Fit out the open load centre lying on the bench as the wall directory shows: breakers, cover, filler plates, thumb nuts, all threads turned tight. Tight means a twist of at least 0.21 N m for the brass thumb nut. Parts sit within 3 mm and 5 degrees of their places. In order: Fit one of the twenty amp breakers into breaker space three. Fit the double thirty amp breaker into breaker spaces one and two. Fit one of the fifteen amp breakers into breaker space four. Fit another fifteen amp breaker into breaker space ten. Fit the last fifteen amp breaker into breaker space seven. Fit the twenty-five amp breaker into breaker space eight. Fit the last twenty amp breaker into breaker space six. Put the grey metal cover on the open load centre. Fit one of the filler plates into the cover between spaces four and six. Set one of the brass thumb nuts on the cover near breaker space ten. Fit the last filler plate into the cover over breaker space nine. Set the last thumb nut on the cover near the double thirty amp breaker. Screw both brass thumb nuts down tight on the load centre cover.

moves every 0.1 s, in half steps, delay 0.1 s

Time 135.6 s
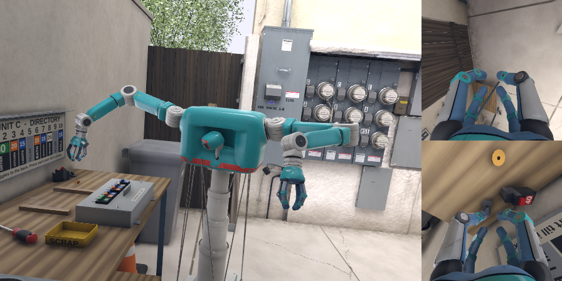C510 R323606618483599499401483498028t500479623i521500623m500521623r479500623e383515652 L573583460495590456435530570027t500521623i521500623m500480623r479500623e638527521

R483538521
R492530510
R499518504500500500500e494506483
hold
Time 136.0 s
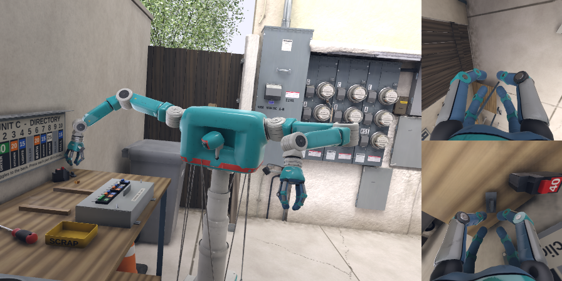C510 R320614622486599500401486500028t500479623i521500623m500521623r479500623e381518647 L573583460495590456435530570027t500521623i521500623m500480623r479500623e638527521

hold
hold
hold
R502510490
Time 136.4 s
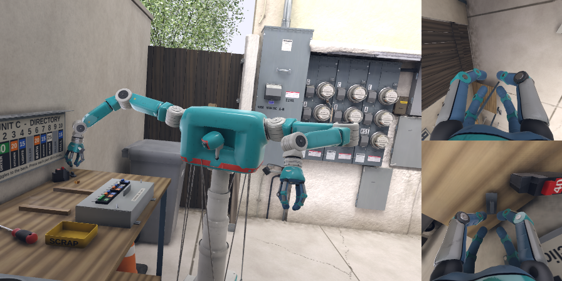C510 R320614622486599500401486500028t500479623i521500623m500521623r479500623e381518647 L573583460495590456435530570027t500521623i521500623m500480623r479500623e638527521

R504524480500498500500
R504534484
R502538494
R500528500
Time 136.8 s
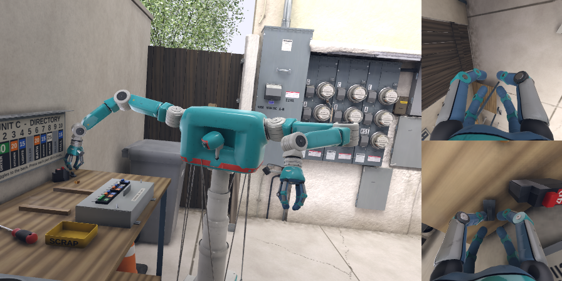C510 R321619619486599500401486499028t500479623i521500623m500521623r479500623e380520643 L573583460495590456435530570027t500521623i521500623m500480623r479500623e638527521

R500516500
hold
R500500500
Rt500504500i496500500m500496500r504500500
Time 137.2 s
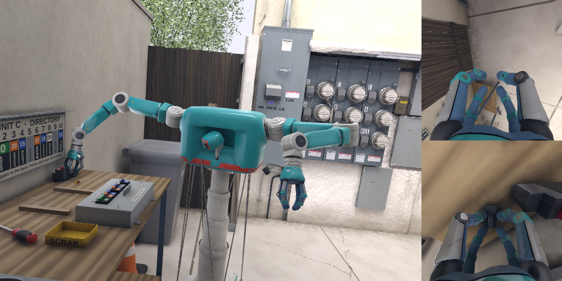C510 R321624619486599500401486499028t500479623i521500623m500521623r479500623e379523641 L573583460495590456435530570027t500521623i521500623m500480623r479500623e638527521

Rt500505500i495500500m500495500
Rt500505500i495500500r505500500
Rt500505500i495500500m500495500r505500500
Rt500505500i495500500m500495500r505500500
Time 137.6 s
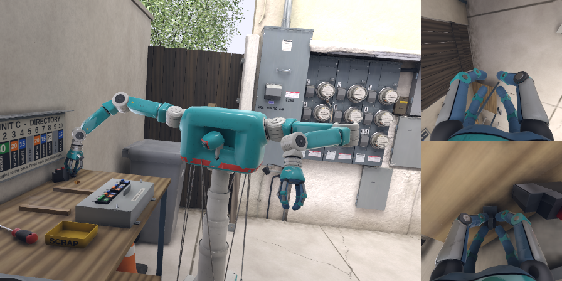C510 R321624619486599500401486499019t500484623i517500623m500517623r483500623e379523641 L573583460495590456435530570027t500521623i521500623m500480623r479500623e638527521

Rt500505500i495500500m500495500r505500500
Rt500505500i494500500m500495500r505500500
Rt500500499i500500499m500495500r505500500
Rt500503499i496500498m500498499r502500499
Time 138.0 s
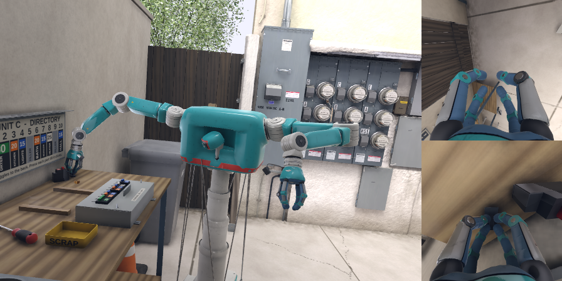C510 R321624619486599500401486499010t500488624i514500624m500512624r488500624e379523641 L573583460495590456435530570027t500521623i521500623m500480623r479500623e638527521

Rt500515491i478500487m500481488r519500488
Rt500518490i475500485m500478485r522500485
Rt500515491i478500486m500480487r520500487
Ri480500487m500479486r521500486
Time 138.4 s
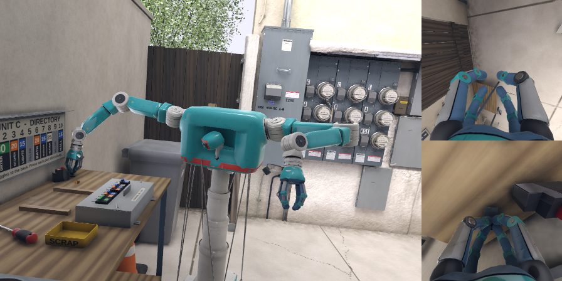C510 R321623619486599500401486499003t500495621i508500622m500511623r489500623e379523641 L574583460495590456435530570027t500521623i521500623m500480623r479500623e638527521

Rt500511493i480500487m500478485r522500485
Rt500512492i479500486m500477484r523500484
hold
Rt500506495i486500490m500483489r516500489
Rt500495500i500500498m500497496r502500496
Rt500487502i510500501m500508500r492500500
Rt500486503i512500502m500509500r490500501
Rt500489503i512500503m500510502r490500502
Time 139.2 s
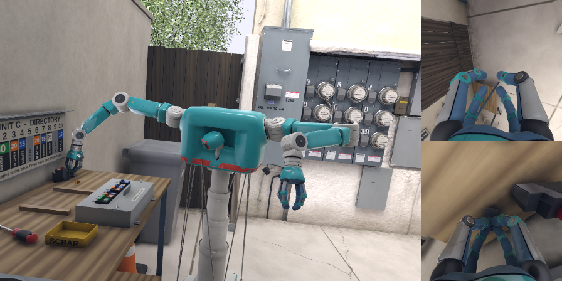C510 R321624619486599500401486499008t500490621i510500621m500512622r488500621e379523641 L573583460495590456435530570027t500521623i521500623m500480623r479500623e638527521

Rt500496501i506500501m500505501r495500501
Ri502500500r499500500
hold
R502500501
R502502501
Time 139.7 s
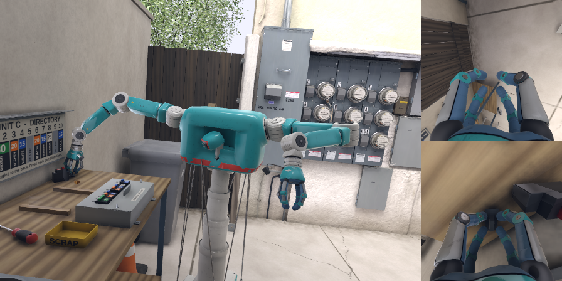C510 R321624619486599500401486499027t500480623i520500623m500520623r480500623e379523641 L573583460495590456435530570027t500521623i521500623m500480623r479500623e638527521

hold
hold
hold
R496498505500504500500
R491498507500506500500
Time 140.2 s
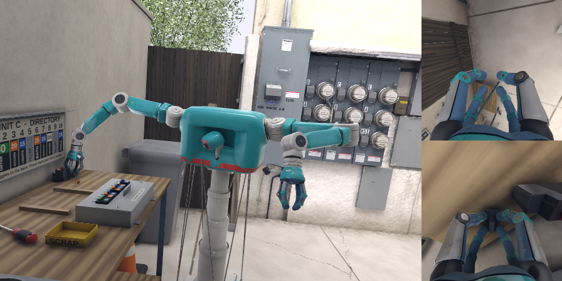C510 R321624619486599500401486499027t500480623i520500623m500520623r480500623e379523641 L573583460495590456435530570027t500521623i521500623m500480623r479500623e638527521

R491498507498506499500
R496498505498504499500
R499498504
hold
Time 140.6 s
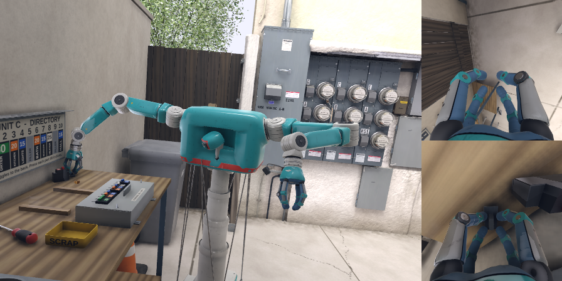C510 R319625620487599500401487504027t500480623i520500623m500520623r480500623e378524640 L573583460495590456435530570027t500521623i521500623m500480623r479500623e638527521

hold
Rt500504500i496500500m500496500r504500500
Rt500505500m500495500r505500500
Rt500505500i496500500m500495500
Rt500505500i495500500m500495500r505500500
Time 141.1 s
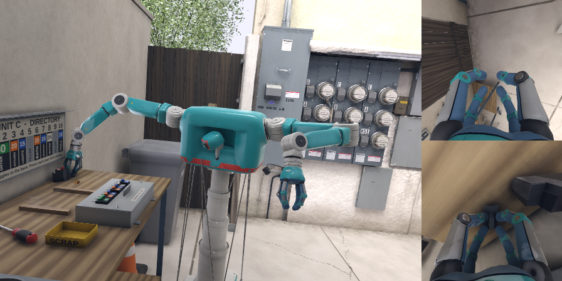C510 R319625620487599500401487504020t500484623i517500623m500517623r483500623e378524640 L573583460495590456435530570027t500521623i521500623m500480623r479500623e638527521

Rt500505500i495500500m500495500r505500500
Rt500505500i495500500m500494500r505500500
Rt500501499i499500499m500498499r502500499
Rt500513492i481500489m500481488r519500489
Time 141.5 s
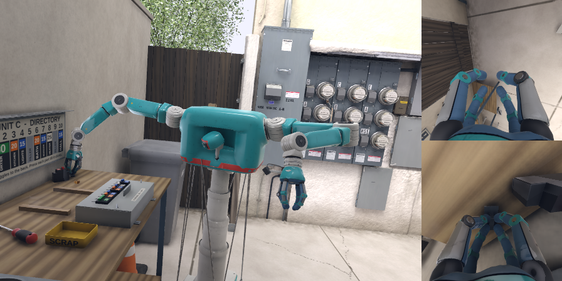C510 R319624620487599500401487504012t500488624i514500624m500513624r487500624e378524640 L573583460495590456435530570027t500521623i521500623m500480623r479500623e638527521

Rt500525482i466500473m500466472r533500473
Rt500531473i460500460m500460458r540500459
Rt500529475i462500462m500461461r539500460
hold
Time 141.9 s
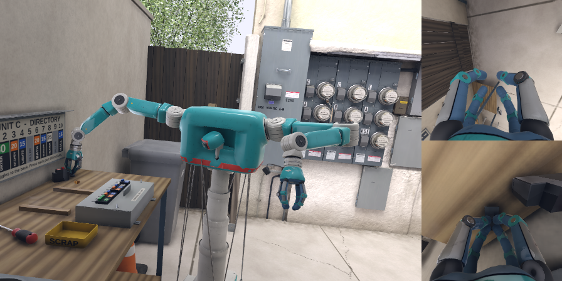C510 R319625620487599500401487504007t500491622i511500622m500511622r489500622e378524640 L573583460495590456435530570027t500521623i521500623m500480623r479500623e638527521

Rt500528476
hold
hold
R502480501
R506460496499500502500
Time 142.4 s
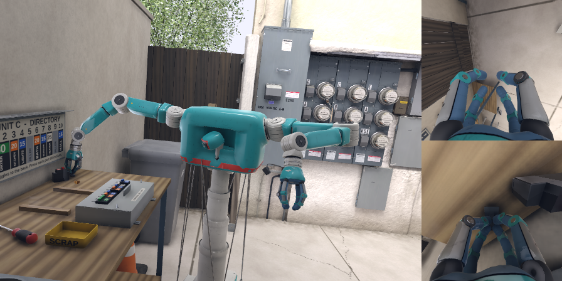C510 R319624620487599500401487504007t500491622i511500622m500511622r489500622e378524640 L573583460495590456435530570027t500521623i521500623m500480623r479500623e638527521

R520442482500496506500
R537432467498492510500
R551422454497490514500
R562416443496486516500
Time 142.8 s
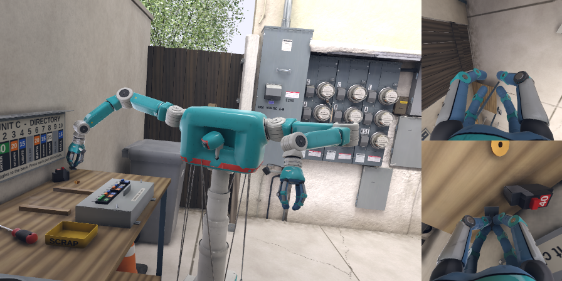C510 R326609613480598498402479499007t500491622i511500622m500511622r489500622e384515652 L573583460495590456435530570027t500521623i521500623m500480623r479500623e638527521

R568424433498484516500
R576440425498482514500
R581464416497478512500
R585486411494478509500
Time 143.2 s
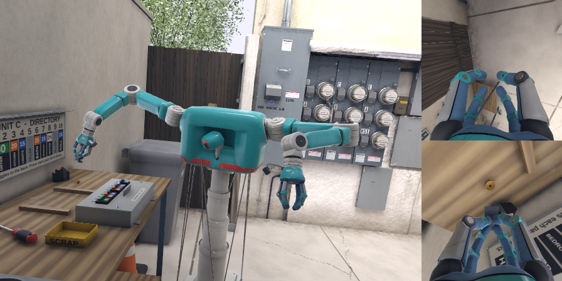C510 R342596597469595492406468485007t500491622i511500622m500511622r489500622e388511659 L573583460495590456435530570027t500521623i521500623m500480623r479500623e638527521

R589496408496478505500
R588498410497478501500
R589498408496476499500
R588498410497476497500
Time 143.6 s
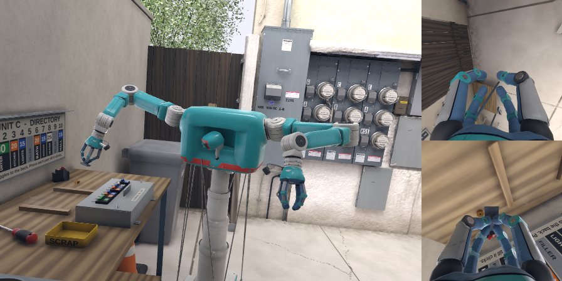C510 R359596580469594485410466473007t500491622i511500622m500511622r489500622e385512654 L573583460495590456435530570027t500521623i521500623m500480623r479500623e638527521

R588498410500478496500
R589498408500478494500e480504416
R589498408504476491500e484500405
R586496410506476490500
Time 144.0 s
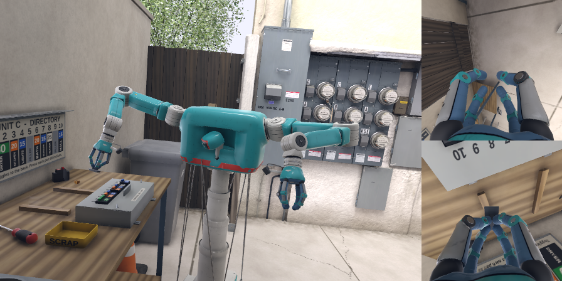C510 R381596558477595480416470455007t500491622i511500622m500511622r489500622e380514633 L573583460495590456435531570027t500521623i521500623m500480623r479500623e638527521

R585496411510478487500
R585494411514480486500
R578494419517482485500
R567496430518482488500e523502399
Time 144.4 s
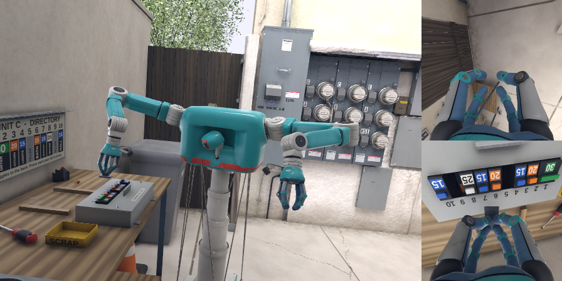C510 R400595539490599488421484440007t500491622i511500622m500511622r489500622e381516609 L573583460495590456435530570027t500521623i521500623m500480623r479500623e638527521

R552504446515486489500t500527477m500461460r539500458e524504419
R539512462510490491500e517516442
R521518480e509516467
R507520494501498498500
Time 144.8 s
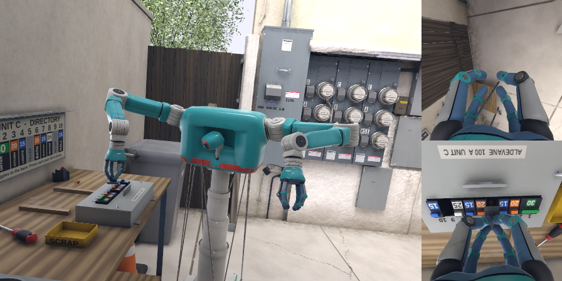C510 R409598530496600496426494433007t500491622i511500622m500511622r489500622e385518596 L573583460495590456435531570027t500521623i521500623m500480623r479500623e638527521

hold
R501502503
hold
hold
hold
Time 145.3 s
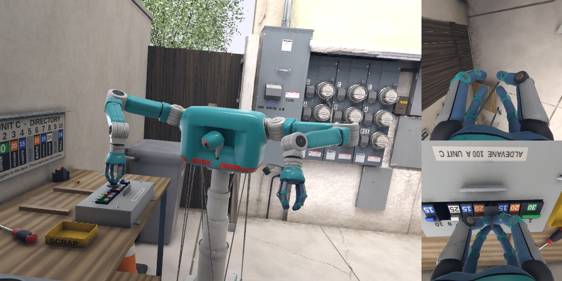C510 R409600530497600496426495433007t500491622i511500622m500511622r489500622e385519595 L573583460495590456435530570027t500521623i521500623m500480623r479500623e638527521

R497508501503500499500
R496520500
R497528501501500498500
R499526502
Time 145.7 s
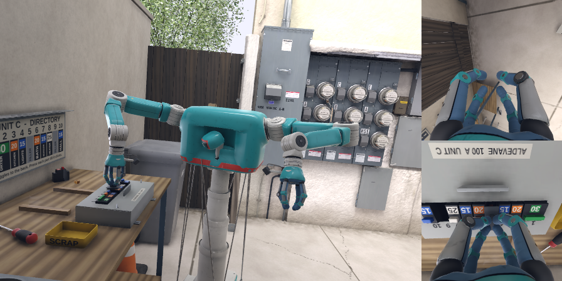C510 R408604530498600497426496433007t500491622i511500622m500511622r489500622e385521594 L573583460495590456435530570027t500521623i521500623m500480623r479500623e638527521

R501520503
R502514501
hold
hold
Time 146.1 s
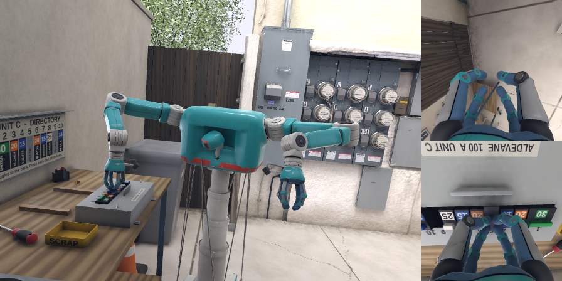C510 R409608530498600497426496433007t500491622i511500622m500511622r489500622e385523594 L573583460495590456435530570027t500521623i521500623m500480623r479500623e638527521

hold
R499506502
R499516502
R499524502
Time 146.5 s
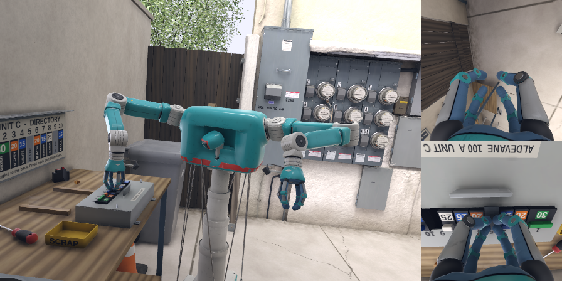C510 R409608530498600496426496433007t500491622i511500622m500511622r489500622e385523593 L574583460495590456435530570027t500521623i521500623m500480623r479500623e638527521

R499532502
R499534502t500528476r538500461
R499534504
hold
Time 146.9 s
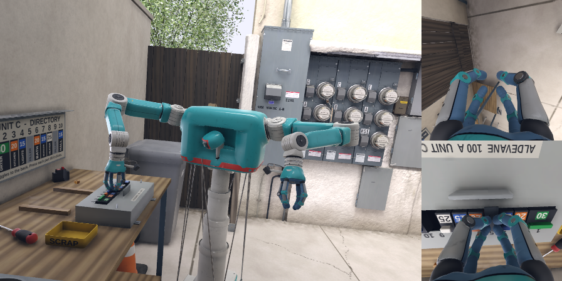C510 R409609530496600495426494433007t500491621i511500622m500511622r489500622e385524593 L574583461495590456435531570027t500521623i521500623m500480623r479500623e638527521

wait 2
R499524504
R499514504
R499502504
R500492504
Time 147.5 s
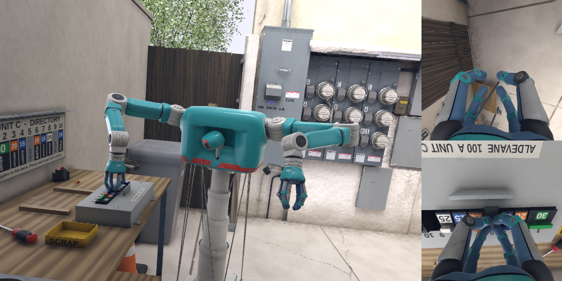C510 R409609530497600496426495433007t500491621i511500622m500511622r489500622e385524593 L574583460495590456435530570027t500521623i521500623m500480623r479500623e638527521

R500488504
R501486503
R501486503
hold
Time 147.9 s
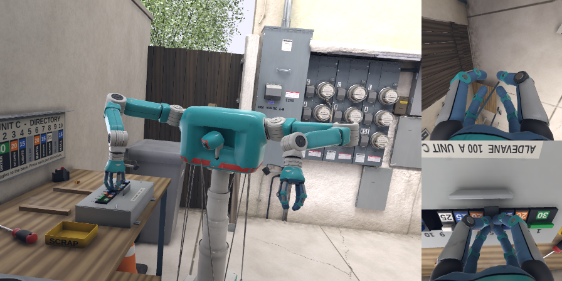C510 R409608530497600497426496433007t500491621i511500622m500511622r489500622e385523593 L573583460495590456435530570027t500521623i521500623m500480623r479500623e638527521

hold
hold
R502498501t500524481i466500470m500465469r534500469
R502502501t500517489i475500483m500474482r525500482
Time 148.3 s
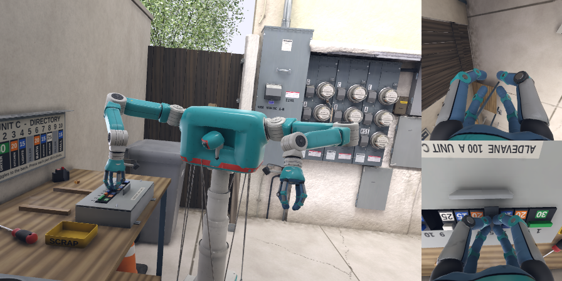C510 R408608530497600497426496433007t500491621i511500622m500511622r489500622e385523594 L573583460495590456435530570027t500521623i521500623m500480623r479500623e638527521

R501502503t500506497i491500495m500490495r509500495
Rt500499500i501500500m500501500r499500500
Rt500498500i502500500m500502500r498500500
Rt500498499i502500500m500503500r497500500
hold
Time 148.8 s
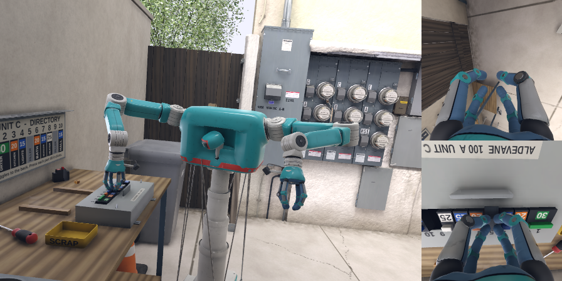C510 R409608530498600497426496433013t500487622i514500623m500514622r488500622e385524593 L573583460495590456435530570027t500521623i521500623m500480623r479500623e638527521

Ri501500499
Rm500502500r497500500
hold
Rr496500501
Rm500503501
Rr496500502
Rr495500502
R499496502m500503501
R499488502
R501480503m500503501r494500502
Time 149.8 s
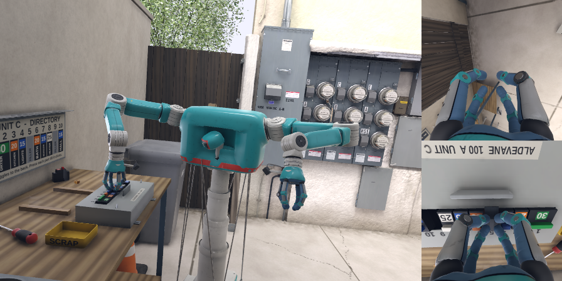C510 R409608530498600497426496433016t500486622i515500622m500516622r485500622e385523593 L573583460495590456435530570027t500521623i521500623m500480623r479500623e638527521

R501476503m500501501r497500501
R501476503t500498501i500500501r500500501
R502480501t500497501i501500501r501500500
R500488500t500497501
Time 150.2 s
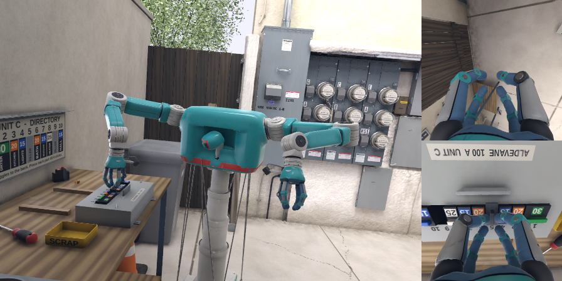C510 R409603530498600497426496433018t500485622i516500622m500517623r483500623e385521595 L573583460495590456435530570027t500521623i521500623m500480623r479500623e638527521

R499494502i501500501
hold
hold
hold
R499482502t500491500i509500500m500509500r491500500
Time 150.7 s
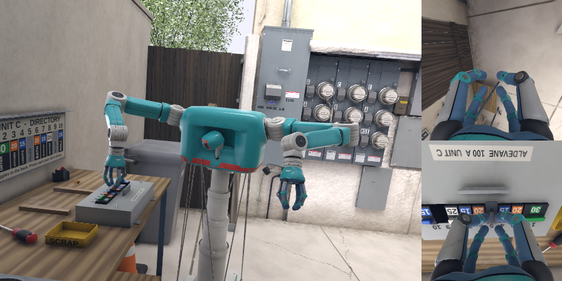C510 R409603530498600497426496433020t500483623i517500623m500517623r483500623e385521595 L573583460495590456435530570027t500521623i521500623m500480623r479500623e638527521

R494468509497502501500t500490500
R479476526491506507500i508500500m500508500
R458492546482510512500e481484563
R438504563476512516500e478484588
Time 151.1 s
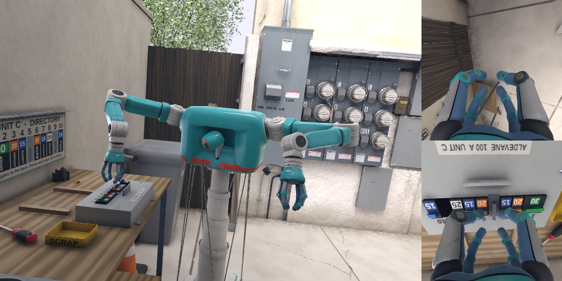C510 R403599535493599490424488437038t500474623i525500623m500525623r475500623e382518603 L573583460495590456435530570027t500521623i521500623m500480623r479500623e638527521

R426510576475516518500
R421514583480518518500
R416514585485518516500
R415514582491518511500
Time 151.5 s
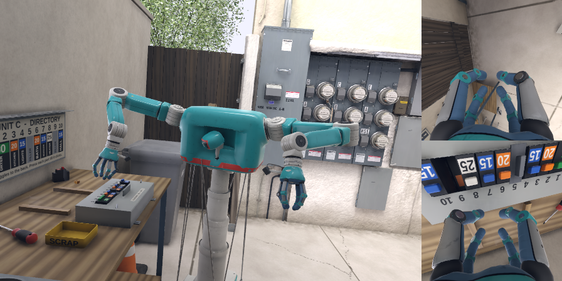C510 R386602551478595477419469450039t500474623i526500623m500526623r474500623e379517625 L573583460495590456435530570027t500521623i521500623m500480623r479500623e638527521

R415514582497520507500
R417514583500520504500
R414514584504520501500
R413514583509520495500
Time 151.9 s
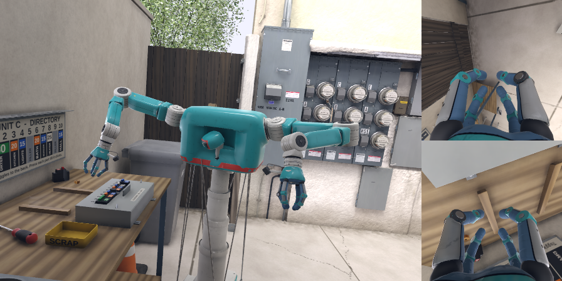C510 R369605567472594479415466461039t500474623i526500623m500526623r474500623e380516638 L573583460495590456435530570027t500521623i521500623m500480623r479500623e638527521

R413514582512518487500
R417512579513518479500
R420512576512518475500
R431510565511516472500
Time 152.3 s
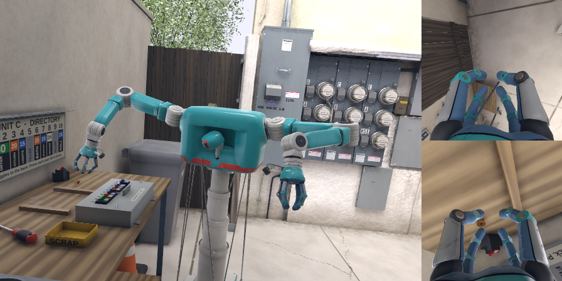C510 R351609584481598491406479472039t500474623i526500623m500526623r474500623e381515646 L573583460495590456435530570027t500521623i521500623m500480623r479500623e638527521

R444510553511512472500
R461518538509508478500
R473528524506506485500
R487528512e492512471
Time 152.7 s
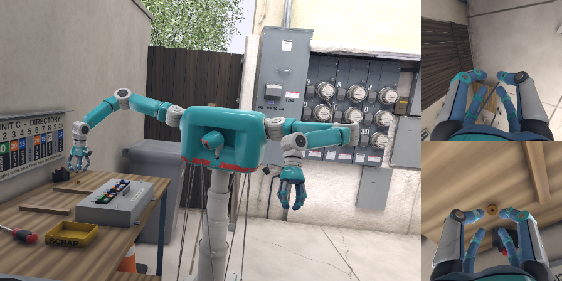C510 R339614595499600500402499480039t500474623i526500623m500526623r474500623e379519641 L573583460495590456435530570027t500521623i521500623m500480623r479500623e638527521

R496522505e497504481
Re499502493
hold
hold
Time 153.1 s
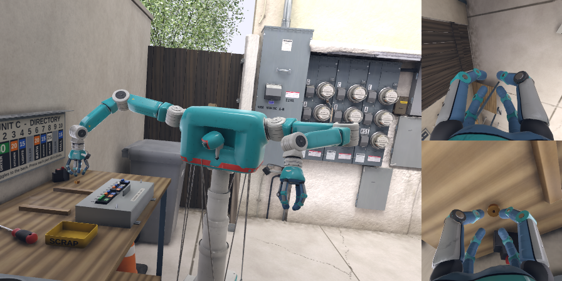C510 R339617595500600500402500480039t500474623i526500623m500526623r474500623e379520638 L573583460495590456435530570027t500521623i521500623m500480623r479500623e638527521

R501508496
R502520490
R502530490
R502534494
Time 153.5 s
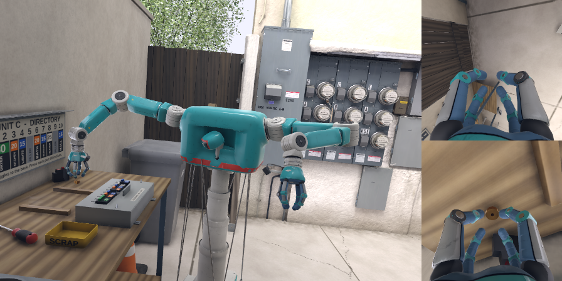C510 R339621594500600500402500480039t500474623i526500623m500526623r474500623e378522635 L573583460495590456435530570027t500521623i521500623m500480623r479500623e638527521

R501532498
R500526500
R500516500
R500508500
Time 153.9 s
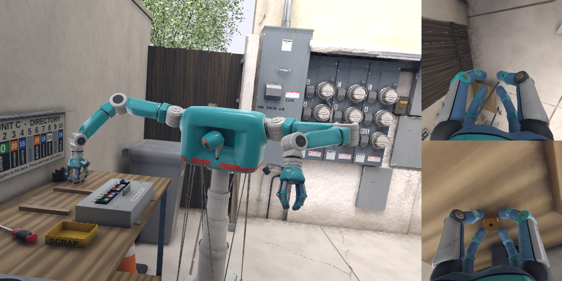C510 R339627593500600500402500480039t500474623i526500623m500526623r474500623e377525633 L573583460495590456435530570027t500521623i521500623m500480623r479500623e638527521

hold
hold
Rt500503500i495500500m500495500r504500500
Rt500504500r505500500
Ri494500500m500495500
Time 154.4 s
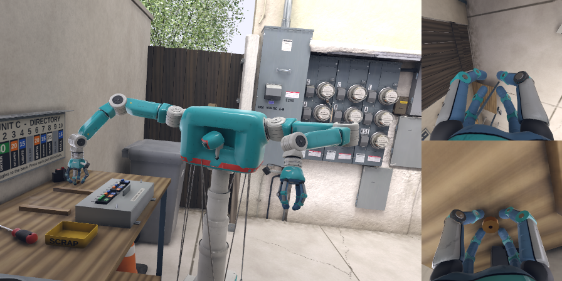C510 R339628593500600500402500480036t500475623i524500623m500524623r476500623e377525632 L573583460495590456435530570027t500521623i521500623m500480623r479500623e638527521

Rt500504501i494500500m500494500r505500500
Rt500504501i494500500m500494500r505500500
Rt500504500i494500500m500494500r505500500
Rt500506500i499500500r501500500
